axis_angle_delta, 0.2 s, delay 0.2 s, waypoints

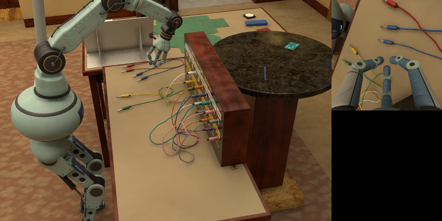R 463 160 100, -44 -2 -90, 89 10 -44, 16, tips 0 -16 147, 14 8 147, -14 8 147. Base. Camera 234 -1628 1085, 12 80 -58, 98 -18 -4

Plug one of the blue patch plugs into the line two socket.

position: 0.9 2.7 -4.7; rotation: -0.20 0.47 0.86 23.5; gripper: 1.6; thumb: 0.0 0.0 0.0; index: 0.0 0.0 0.0; middle: 0.0 0.0 0.0
base: 0.0 0.0 0.0
